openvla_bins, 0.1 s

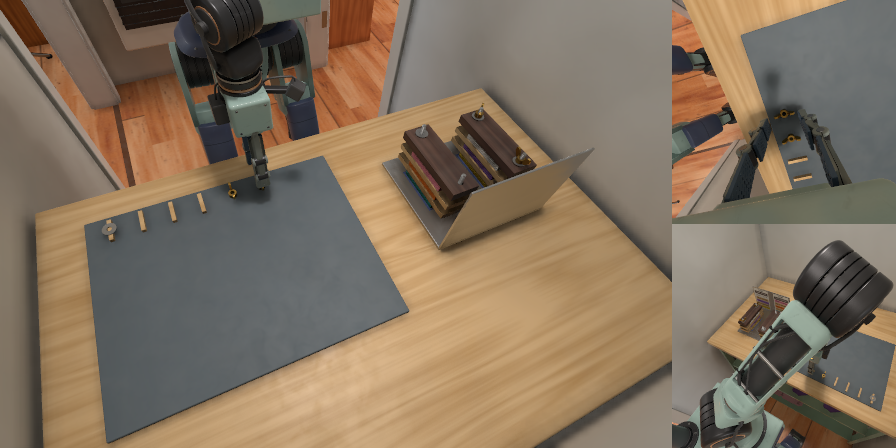R -149 -110 693, -5 54 84, 40 78 -47, 50. Base. Camera 605, 5 -53 -84

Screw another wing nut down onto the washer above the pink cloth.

128 132 134 128 128 128 93 128 128 128
